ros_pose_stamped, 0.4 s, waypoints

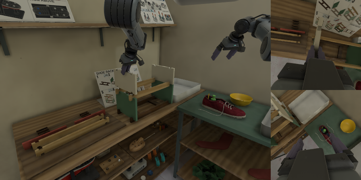R 329 -135 405, 49 28 -83, 50 -87 0, 94. L 139 423 328, 24 42 -87, 87 -49 0, 14. Base. Camera -697 54 565, 88 31 -37, 33 -94 -3
right_pose: {position: {x: 0.3288, y: -0.1351, z: 0.4055}, orientation: {x: -0.923, y: -0.247, z: -0.284, w: 0.075}}
right_gripper: {position: 0.0940}
left_pose: {position: {x: 0.1390, y: 0.4225, z: 0.3280}, orientation: {x: -0.837, y: -0.486, z: -0.217, w: 0.127}}
left_gripper: {position: 0.0137}
base: {forward: 0.0000, left: 0.0000, turn_left: 0.000}

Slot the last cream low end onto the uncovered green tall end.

right_pose: {position: {x: 0.3288, y: -0.1349, z: 0.4055}, orientation: {x: -0.923, y: -0.247, z: -0.284, w: 0.075}}
left_pose: {position: {x: 0.1367, y: 0.4231, z: 0.3110}, orientation: {x: -0.839, y: -0.483, z: -0.218, w: 0.127}}
left_gripper: {position: 0.0000}
base: {forward: 0.0002, left: 0.0000, turn_left: 0.000}
